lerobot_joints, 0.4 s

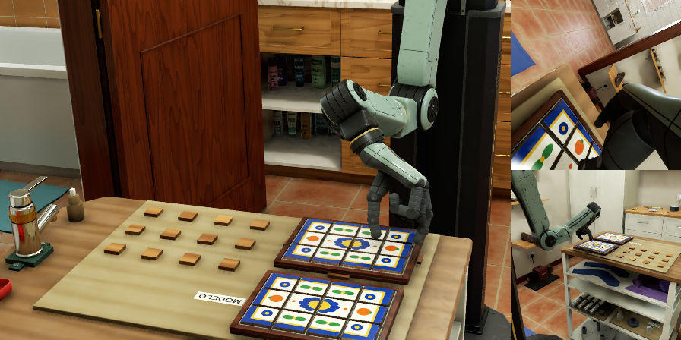R joints 10 8 107 41 -98 -100, 567 50 60, 43 1 -90, -6 100 -1, 37, tips 19 17 149, 19 95 150, 8 53 88, -13 49 78. Torso joints 651. Camera 1950 375 790, -84 -37 -39, -38 92 -5
{"j1.pos": 10.3, "j2.pos": 8.2, "j3.pos": 106.7, "j4.pos": 41.5, "j5.pos": -97.8, "j6.pos": -100.4, "grip.pos": 32, "thumb_x.pos": 19.0, "thumb_y.pos": 17.2, "thumb_z.pos": 148.5, "index_x.pos": 19.1, "index_y.pos": 94.8, "index_z.pos": 150.3, "middle_x.pos": 8.1, "middle_y.pos": 52.6, "middle_z.pos": 88.0, "ring_x.pos": -13.5, "ring_y.pos": 48.6, "ring_z.pos": 78.3, "t1.pos": 651.2}

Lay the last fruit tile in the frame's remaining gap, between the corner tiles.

{"j1.pos": 11.2, "j2.pos": 9.1, "j3.pos": 116.8, "j4.pos": 43.4, "j5.pos": -106.5, "j6.pos": -93.4, "grip.pos": 41, "thumb_x.pos": 19.0, "thumb_y.pos": 9.2, "thumb_z.pos": 148.5, "index_x.pos": 19.1, "index_y.pos": 103.2, "index_z.pos": 150.3, "middle_x.pos": 8.1, "middle_y.pos": 52.7, "middle_z.pos": 88.3, "ring_x.pos": -13.5, "ring_y.pos": 48.4, "ring_z.pos": 79.6, "t1.pos": 651.2}
